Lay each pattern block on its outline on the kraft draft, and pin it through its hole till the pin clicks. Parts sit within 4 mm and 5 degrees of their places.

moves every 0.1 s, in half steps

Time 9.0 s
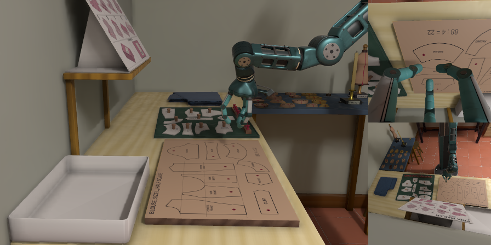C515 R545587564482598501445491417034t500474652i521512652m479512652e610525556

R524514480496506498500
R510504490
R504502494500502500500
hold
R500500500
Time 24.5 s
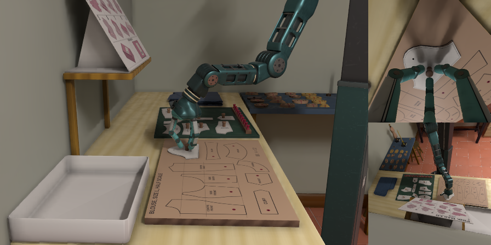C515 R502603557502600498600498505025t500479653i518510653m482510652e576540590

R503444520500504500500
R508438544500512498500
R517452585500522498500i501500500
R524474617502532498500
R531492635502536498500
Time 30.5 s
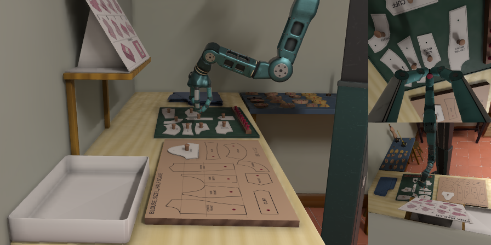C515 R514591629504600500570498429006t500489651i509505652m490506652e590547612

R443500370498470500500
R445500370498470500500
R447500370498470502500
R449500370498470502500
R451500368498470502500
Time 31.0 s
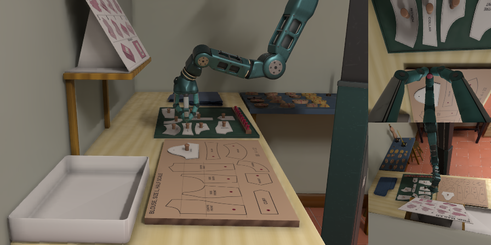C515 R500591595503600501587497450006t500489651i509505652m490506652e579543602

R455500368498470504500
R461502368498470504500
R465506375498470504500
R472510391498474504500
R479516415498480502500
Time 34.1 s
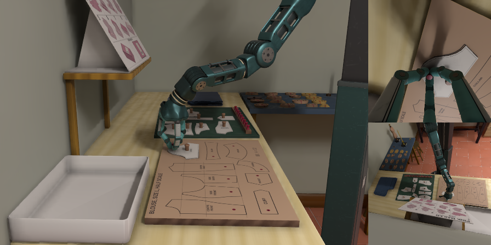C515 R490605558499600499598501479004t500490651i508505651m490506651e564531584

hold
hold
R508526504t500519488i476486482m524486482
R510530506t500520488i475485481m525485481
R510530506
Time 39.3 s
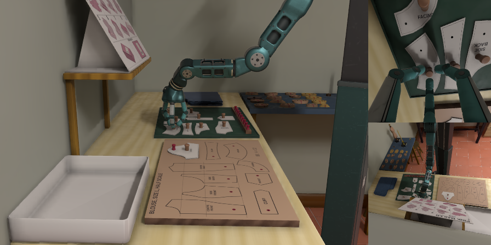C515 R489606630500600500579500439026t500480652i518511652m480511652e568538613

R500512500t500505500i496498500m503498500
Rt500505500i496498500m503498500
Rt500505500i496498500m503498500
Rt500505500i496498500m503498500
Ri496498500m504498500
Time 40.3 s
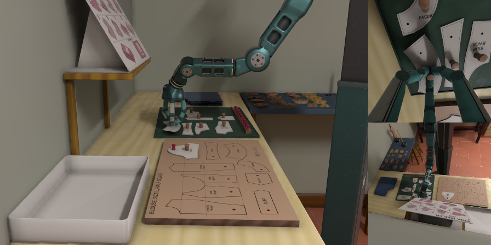C515 R489603630500600500579500439009t500490652i511506652m486508652e568538613

R513438476
R526444451500502498500
R541460424500504498500i489494494
R553478410502504498500
R560492406502504498500
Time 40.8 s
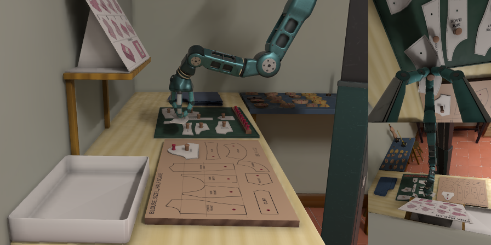C515 R496592616500600501578501438008t500491652i510506652m487508652e576542607

R566500408
R567502413498502498500
R569502415
R571500415
R571500415500502500500
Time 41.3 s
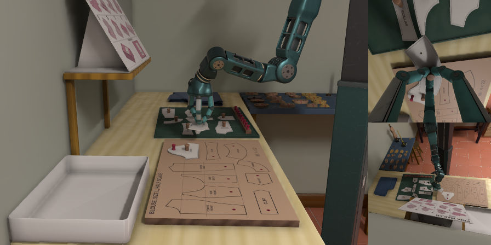C515 R516592591500600501577500436008t500491652i510506652m487508652e589547601

R571500415
R571502415
R571502415498500498500
R573506417
R573510421498500500500
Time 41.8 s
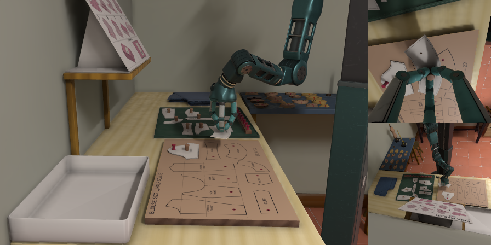C515 R535593569500600501576501436008t500491652i510506652m487508652e598548598

R565514432
R554516446
R537520463498500498500
R523520479
R510512490
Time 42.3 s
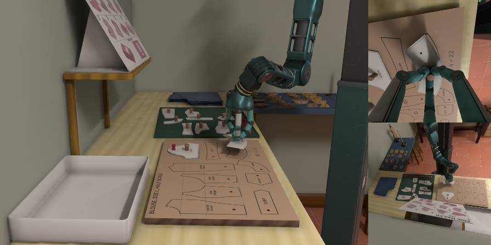C515 R545597559500600500576500436008t500491652i510506652m487508652e601549597

hold
hold
hold
R500516502500502500500
R500532504500504500500
R500538504
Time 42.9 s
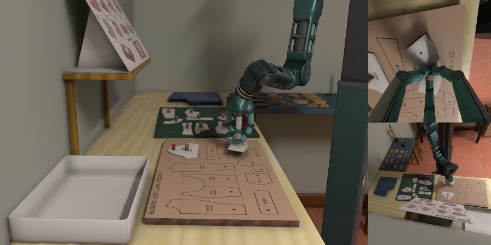C515 R545600559500600500576500435008t500491652i510506652m487508652e601549597

R500530504502502500500
R498520502
R498512500500502500500
R500506500
hold
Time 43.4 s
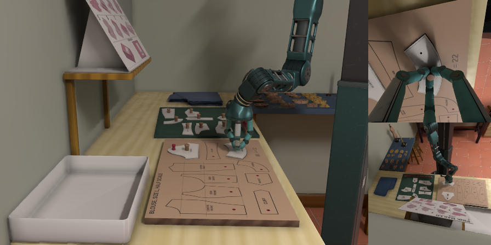C515 R545605559500600501575500433008t500491652i510506652m487508652e601549597

hold
R500500500
Rt500506497i492496495m509495495
Rt500502499i497499499m503498499
Rt500499500i501500500m499500500
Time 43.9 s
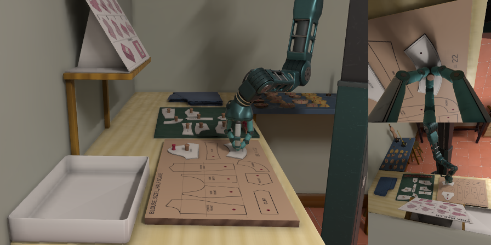C515 R545606559500600501575500433009t500490652i511506652m487508652e601549597

Rt500499500m499501500
Rt500498500i502501500m498501500
Rt500498500i502501500m498501500
Rt500492500i505503500m495503500
Rt500491500i505503500m495503500
Ri505503500m497502500
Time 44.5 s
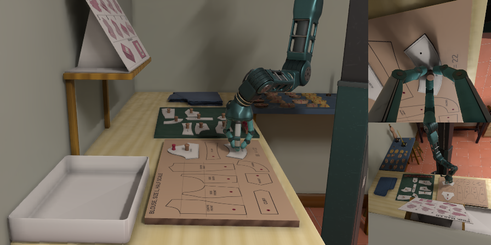C515 R545606559500600501575500433022t500483652i515509652m481511652e601549597

Rm500500501
R500496500m501499500
R500480500
R500460504
R499442522500502500500
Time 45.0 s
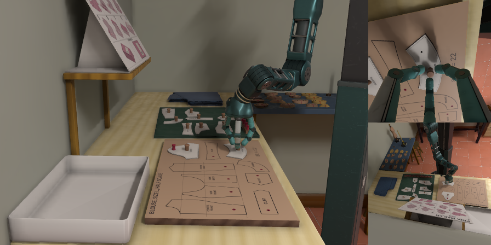C515 R545603559500600501575500433026t500479652i518511652m481511652e601549597

R498436550500506498500
R495452590500514496500
R495476624500518496500
R499492642500520498500
R500498646500522498500
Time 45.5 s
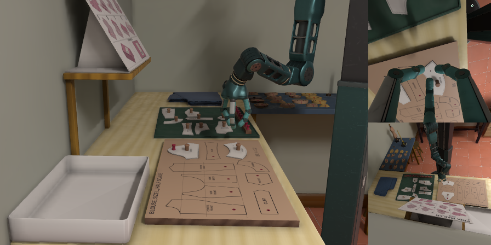C515 R544592579503600500568498426026t500479652i519511652m481511652e607550606

R504500646500522498500
R508500644502522498500
R510500645504522498500
R512502645504522498500
R514502645504522500500
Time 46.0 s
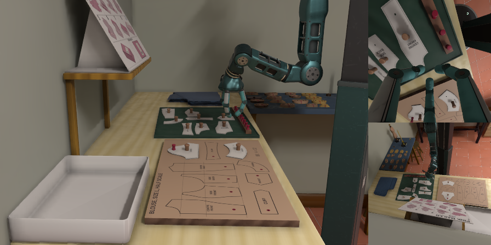C515 R547591620505600499550497414026t500479652i519511652m481511652e616550609

R516502645504522500500
R518500645504522500500
R518500645504522502500
R520500645504520502500
R522502645504520502500
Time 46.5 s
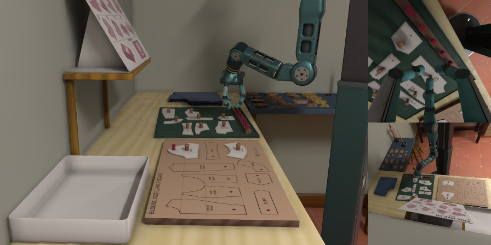C515 R551591657504600499533498406026t500479652i519511652m481511652e611550610

R526502645504518502500
R531502643504518502500
R533508639504518502500
R533516631502516504500
R530526611502512504500
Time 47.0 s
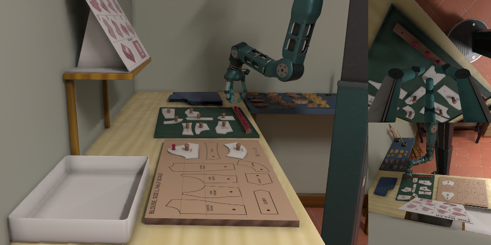C515 R559593692502600500518499402026t500479652i519511652m481511652e601548623

R523532587502510502500
R514534555
R507530528500502502500
R502518510
hold
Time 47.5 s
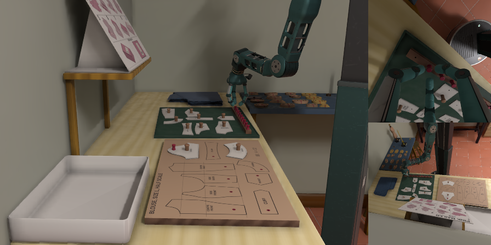C515 R563600705500600499514499401026t500479652i519511652m481511652e599546631

hold
hold
R500514498t500504500i496498500m504498500
R500524498
R500526498t500504500
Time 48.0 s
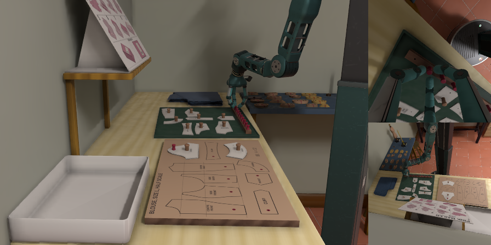C515 R563603705500600499514499401020t500483652i516509652m484509652e599546631

R500518500t500504500i496498500m504498500
Rt500504500i496498500m504498500
Rt500504500i496498500m504498500
R500500500t500504500i496498500m504498500
Rt500501500i499499500m501499500
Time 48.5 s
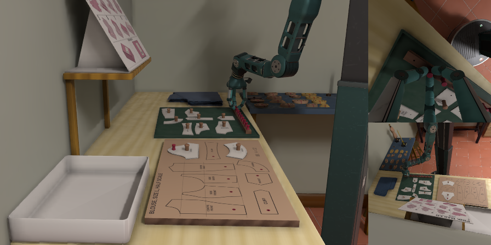C515 R563605705500600500514500401009t500488652i511507653m489507653e599546631

R500498500t500503498i495497497m505497497
R500492500t500507496i490494494m509495494
R500476500t500509495i489493493m511494493
R498460496t500508496i490494494
R491442478m509495495
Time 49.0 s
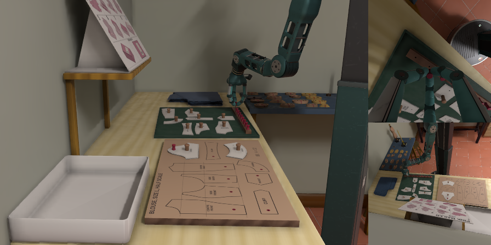C515 R563599704500600500514500401006t500489651i510506651m490506651e599546631

R484438449502496498500
R473454411502492496500
R465476379500490496500
R461492360498488496500
R463498356498486496500
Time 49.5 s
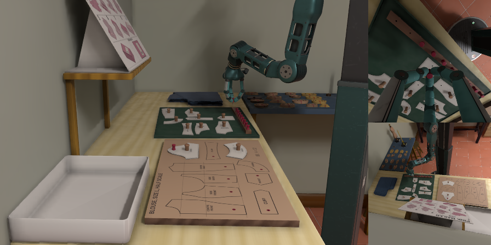C515 R556591681502600501520501402006t500489651i510506651m490506651e603549618

R467502357498486498500
R472502357496484498500
R474502357496484500500
R476502355496482500500
R478502353496482500500
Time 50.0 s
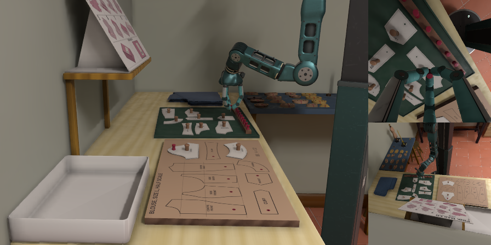C515 R548591641503600501535500406006t500489651i510506651m490506651e614550609

R478502355496482500500
R480502355496482500500
R482502353496482502500
R484502353498482502500
R488502353498482502500
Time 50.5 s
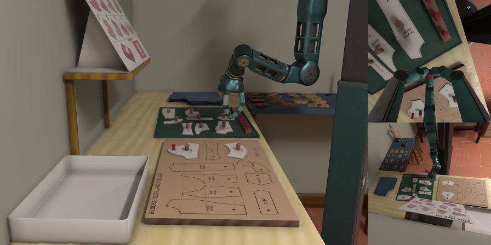C515 R544591604502600501550500413006t500489651i510506651m490506651e613550609

R492504354498482502500
R495508360498484502500
R497512380498486502500
R498516404498490502500i491493494m508494495
R498520436498492502500i491493494m508494495
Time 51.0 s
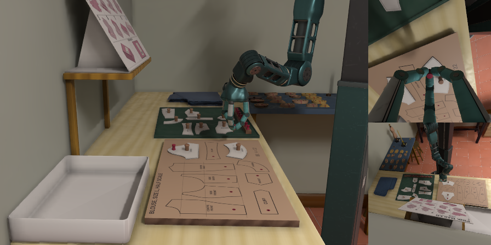C515 R543593576500600501559501419006t500489651i510506651m490506651e603549602

R500520460i491493494m508494495
R499512482498498500500i491493495m508494496
R498504494i492493495m508494496
Ri492493495m508494496
Ri491493494m508494495
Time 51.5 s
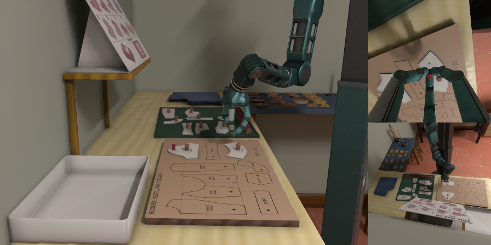C515 R543596571500600500561500421006t500489651i510506651m490506651e602549600

R500504500i491493494m508494495
R500516500t500508496i491493494m508494495
R500530500i492493495m508494495
R502534500i492493495m508494495
R500528500i492493495m508494495
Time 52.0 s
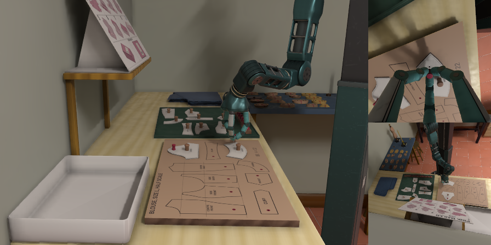C515 R543601571500600500561500421006t500489651i510506651m490505651e602549600

R500520500i492493495m508494495
R500514500i492493494m508493495
R500512500i492493494m508493495
R500510500i492493495m508493495
R502508500i492493495m507493495
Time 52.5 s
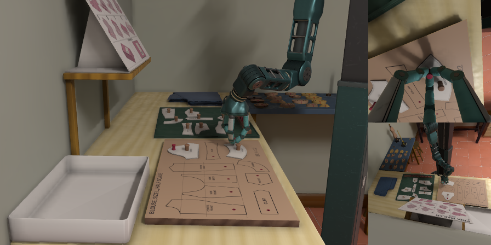C515 R543604570500600500561500421006t500489651i510506651m491505651e603549601

Ri492493495m507493495
Ri492493495m507493495
Ri492493495m507493495
R500506502t500510495i489491493m510492493
R502512502t500517490i481486486m519487486
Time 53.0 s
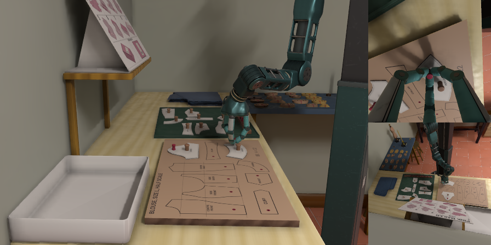C515 R543604571500600500561500421005t500489651i510506651m491505651e603549601

R504518502t500520488i477484482m523485483
R504522502i477484482m522485483
R504524502i477484482m522485483
R506528502t500519488i477484482m522485483
R508532502m524486482
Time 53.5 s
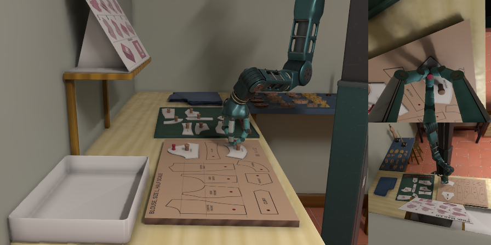C515 R543607571499600500561501420004t500490650i509505650m491505650e603549601

R506528502
hold
R504520502
R502512500
R500504500
R500496500
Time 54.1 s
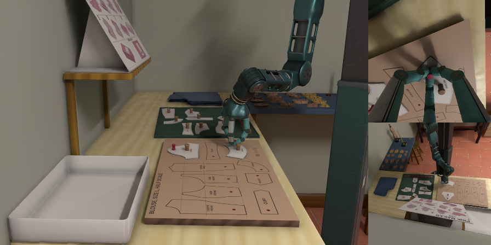C515 R543607571499600500561500421004t500490650i509505650m491505650e603549601

R500496500
hold
Rt500519489i475485481
hold
Rt500515492i480489487m519489487
Rt500505497i493496496m507496496
R500500500t500499500i501500500m499500500
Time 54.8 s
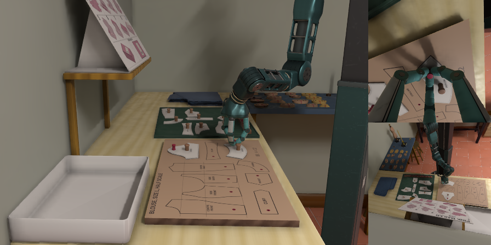C515 R543606571500600500561500421005t500490651i510506651m491505650e603549601

hold
Rt500498500i501501500m499501500
Rt500498499i502501499m499501499
Rt500494500i505503500m494503500
Rt500489501i510506501m489506501
R500498500t500490502
R500482500t500493501
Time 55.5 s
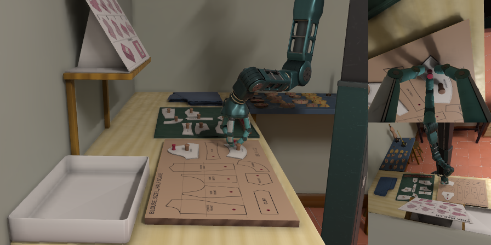C515 R543606571500600500561500421028t500478652i519511652m481511651e603549601

R498462502t500496501i503502501m497502501
R490444512500506500500
R477438525500514500500
R460450545500524500500
R445470564502532500500
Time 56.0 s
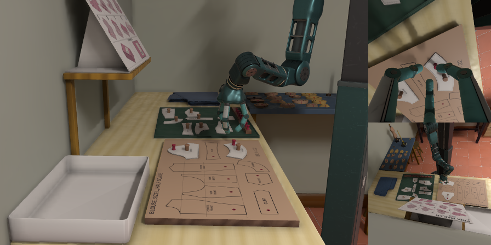C515 R539594575500600500553500415035t500474652i522513652m478513652e600549600

R439486576502538498500
R439496580502538498500
R441500582502538500500
R443500584502538500500
R443498584502538500500
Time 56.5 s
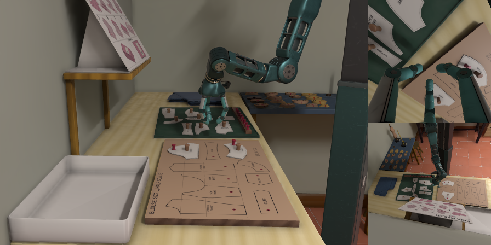C515 R525592594501600500526500403035t500474652i522513652m478513652e588546600

R443500586502538500500
R443502588502538500500
R444504590502538500500
R448510590500538502500
R454518590500538502500
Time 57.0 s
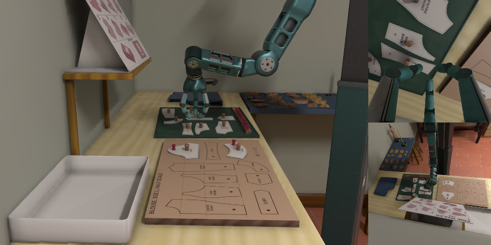C515 R509593618502600500488500401035t500474652i522513652m478513652e572540606

R467526577500532502500
R478530559500522502500
R487530536500514502500
R493524518
R498514504502502502500
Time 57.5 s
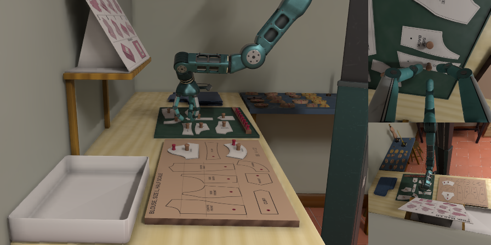C515 R503600632501600499470499405035t500474653i522513652m478513652e563535612

hold
hold
hold
R500514500t500505500i496497500m504498500
R500528500
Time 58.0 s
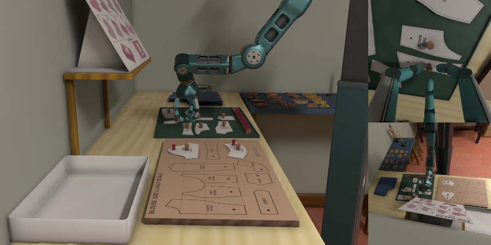C515 R503601632500600500470500405034t500475653i522512653m478512652e563535612

R498532500t500505500i495497500m504498500
R498526500t500505500i495497500m504498500
R500516500t500505500i495497500m504498500
R500510500t500505500i495497500m504498500
Rt500505500i495497500m504498500
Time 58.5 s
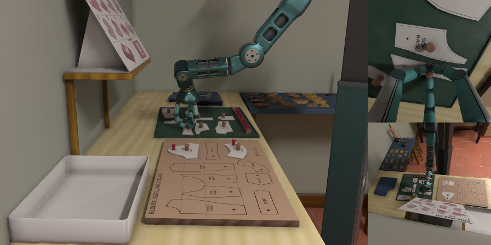C515 R503607632500600500470500405018t500484653i514508653m484509652e562534612

R500502500t500505500i495497500m504498500
Rt500505500m504498500
Rt500501500i499499500m504497500
Rt500503498i495497497m505497498
R500498500t500507496i490494494m509495495
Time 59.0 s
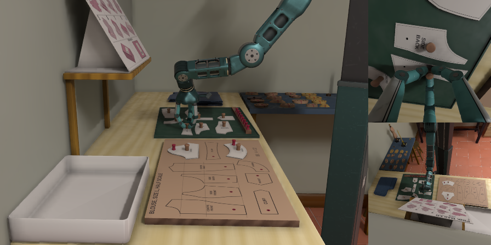C515 R503608632500600500470500405011t500487653i511506653m487507653e562534612

R500484500t500510494i486492491m512493492
R498466498i487493492
R492442490500506502500
R481428477500514506500i488493493
R460436450498528510500t500508496
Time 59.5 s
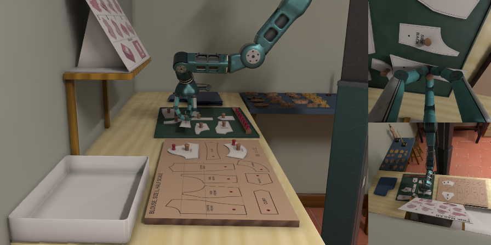C515 R501597630498600500466499406008t500488652i510506652m488507652e562534611

R441454428495540516500
R435472417493548516500
R441484418493550516500
R451488420493550516500
R461488422491550516500
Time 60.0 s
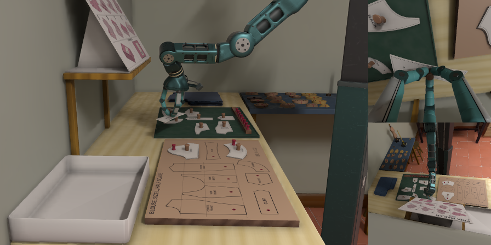C515 R486590610484599500433489427008t500489651i510506652m488507652e549522603

R471488425491552514500
R479490427492554512500
R487492429492556510500
R495494434492556508500
R502496440492558506500
